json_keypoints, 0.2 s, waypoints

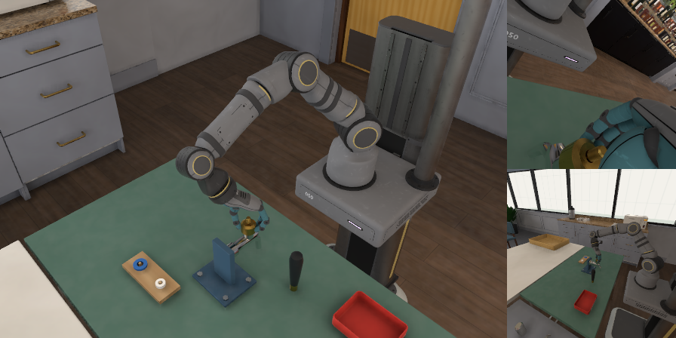R 444 -9 129, 0 1 -100, -68 73 1, 28, tips 12 18 104, 20 59 105, 5 59 105. Base. Camera 943 516 899, -54 -55 -64, -72 70 0
{"arm": {"points": [443.9, -10.3, 249.1, 460.4, -26.8, 129.0, 427.8, 8.3, 129.2], "thumb": [12.1, 18.3, 104.1], "index": [19.7, 59.1, 105.2], "middle": [4.9, 58.6, 104.7]}, "base": [0.0, 0.0, 0.000]}

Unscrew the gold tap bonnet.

{"arm": {"points": [444.3, -9.9, 251.6, 456.9, -19.6, 131.5, 430.3, 0.2, 131.7], "thumb": [12.9, 33.8, 100.3], "index": [18.9, 53.2, 103.9], "middle": [5.0, 51.4, 102.1]}, "base": [0.1, -0.2, 0.000]}
